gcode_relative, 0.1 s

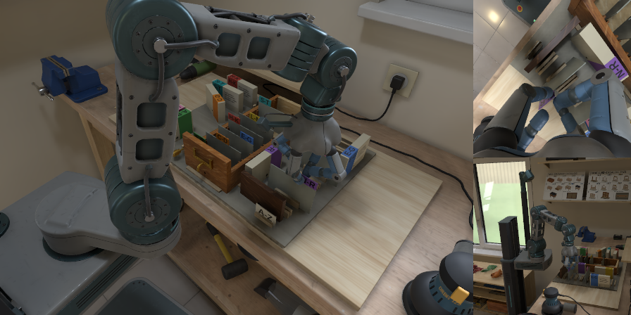R 397 -335 123, 0 0 -100, 99 -16 0, 8, tips 0 -11 157, 21 0 124, 0 16 158, -21 0 124. Base. Camera -105 -494 604, 63 42 -65, 57 -82 2

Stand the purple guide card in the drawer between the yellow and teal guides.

G91 G1 X0.0 Y0.0 Z0.0 A0.0 B0.0 C0.0 S0.0
M100 (middle) 0.0 -2.8 -1.0
